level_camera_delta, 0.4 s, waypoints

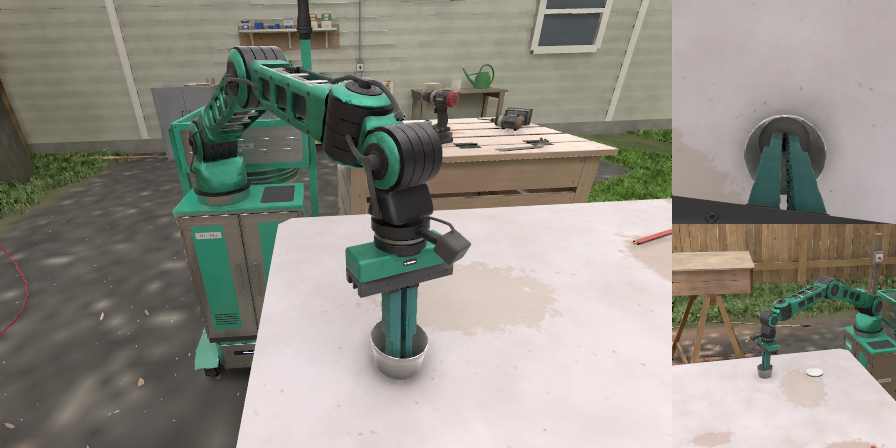R 79 374 354, 3 100 -8, -94 0 -34, 7. Camera 395, -1 44 90, 100 3 0

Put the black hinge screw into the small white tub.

R500501500500500500515
